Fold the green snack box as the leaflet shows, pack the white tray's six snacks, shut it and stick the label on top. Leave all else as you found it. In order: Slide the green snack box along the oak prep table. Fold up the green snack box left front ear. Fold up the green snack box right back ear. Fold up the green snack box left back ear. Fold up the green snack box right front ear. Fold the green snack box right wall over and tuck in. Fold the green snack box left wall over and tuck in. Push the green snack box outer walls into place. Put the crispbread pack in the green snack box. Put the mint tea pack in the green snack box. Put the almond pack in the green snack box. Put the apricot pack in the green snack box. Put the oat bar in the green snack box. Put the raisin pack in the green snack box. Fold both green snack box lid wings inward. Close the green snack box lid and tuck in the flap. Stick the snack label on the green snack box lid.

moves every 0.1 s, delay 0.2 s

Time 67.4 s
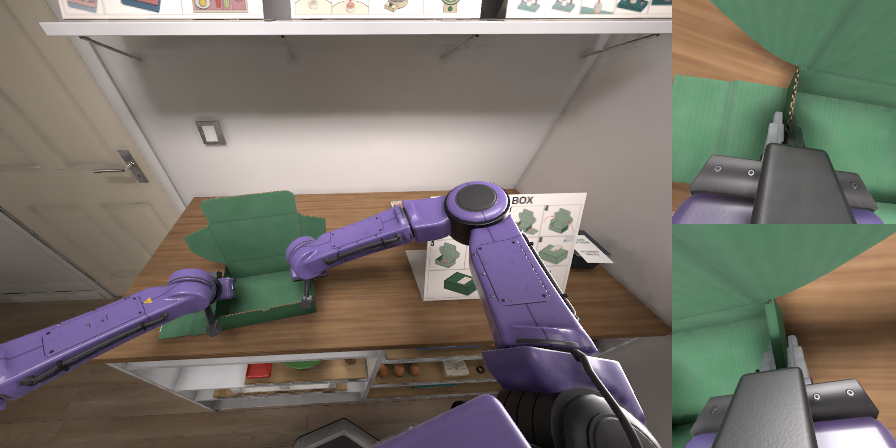C543 R479644348493592539598499519013e559560324 L420644336490585552598500518022e374577245 E482543

L500502498501500500508
L502487488500500500500
L504469476498500500500
L502452470495500499500e491480477
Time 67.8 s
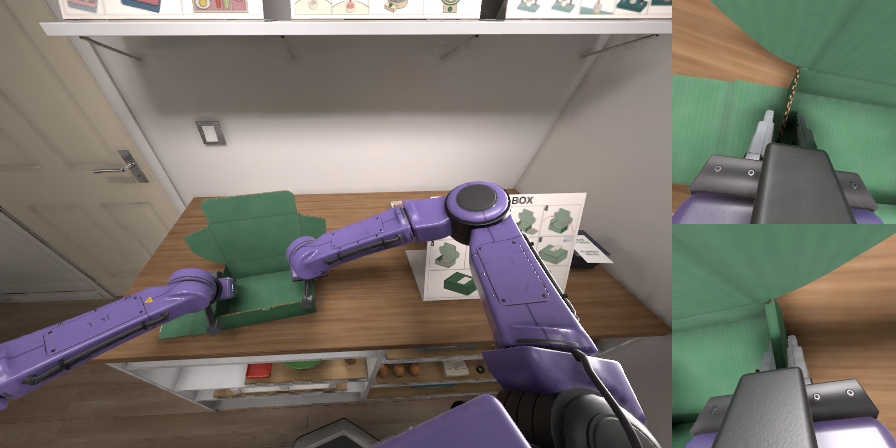C543 R479644348493592539598500519013e559559324 L420644336491585551598500518030e374577245 E482543

Re497503501 L497447469490500498530e492477479
L482454476485500497500e494479481
L467465483481500497500e495484484
L450478491481500497500
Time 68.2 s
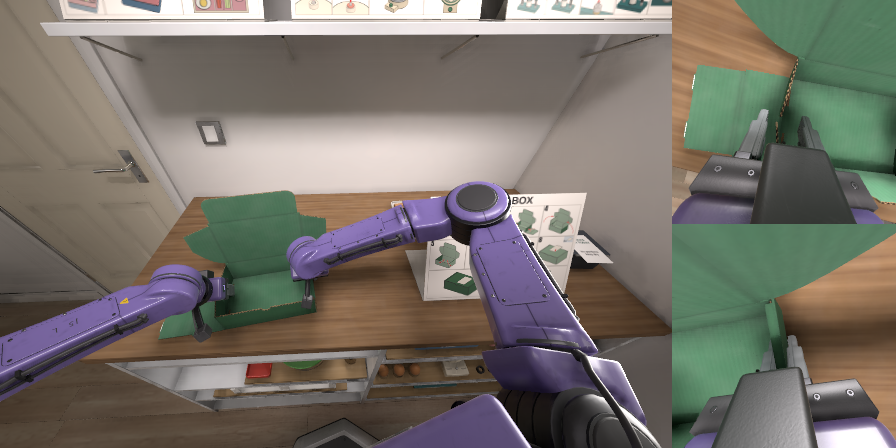C543 R479644349493592539598500519013e560560324 L421632328491588547598500519059e371572239 E482543

L440487497481500496500
R501508501500501501500 L433495500482500496500
R501508501499501504500 L431499500483500497500
R501508501499501506500 L431506499484500497500e500503501
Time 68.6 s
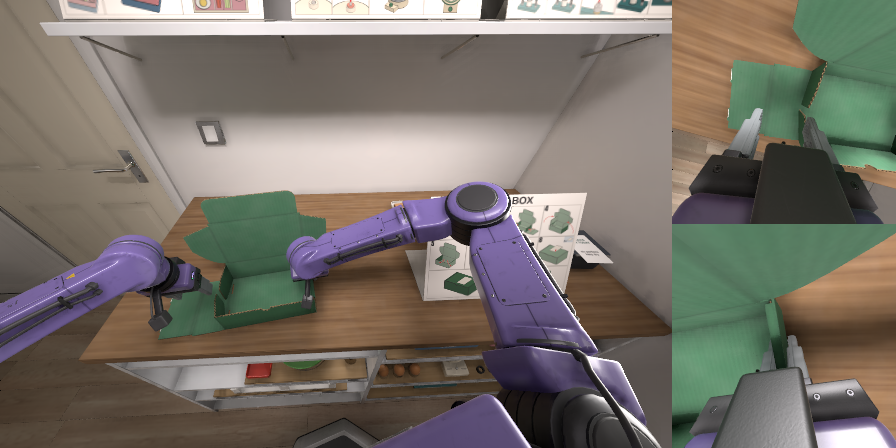C543 R479644348493592539598500520013e560560324 L408623323494596529598500519060e370567234 E482543

R501507501499501507500 L432512498486500498500
R501507501499501507500 L432519498487500498500
R501507501499501506500 L436525497488500498500
R501507501499501505500 L456539498
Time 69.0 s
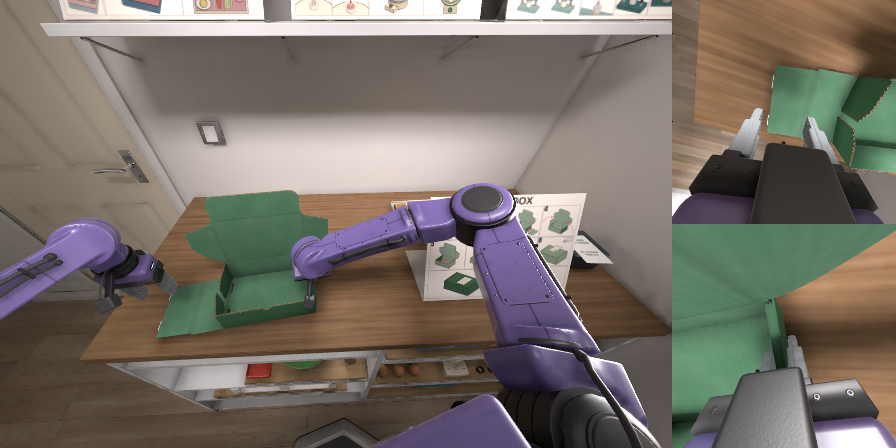C543 R479645348487592538598506519013e564561324 L383625322499600509598500519060e370568235 E482543

L479552500e502518509
L496554501e502519505
L504545502e502518506
L510528503500500501500
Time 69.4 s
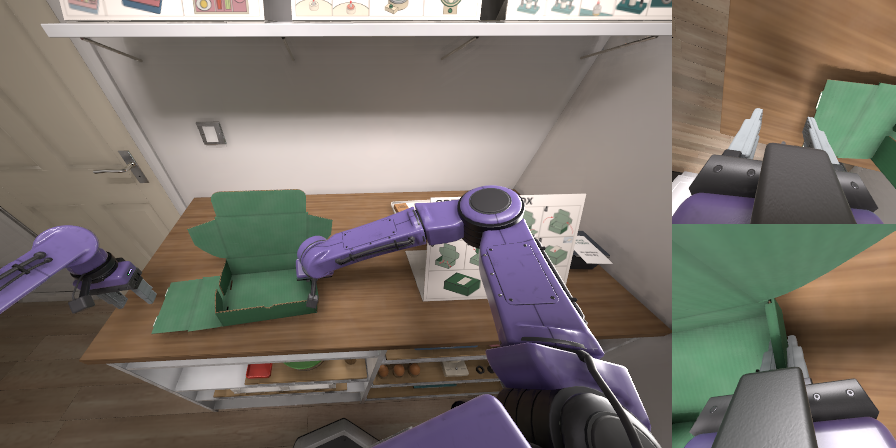C543 R480644348483591537598511519013e566561324 L369637321501600500598499518060e371573238 E482543

L514514504
L513499504
L512488503
L515479504
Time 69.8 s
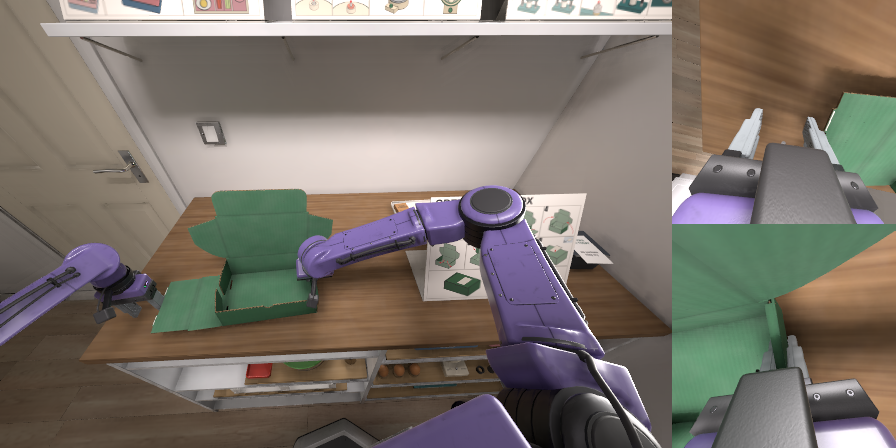C543 R480644348483591537598511519013e566561324 L371646321500600500598500519059e372575239 E482543

L520476505
L525482506
L528491507
L532505507
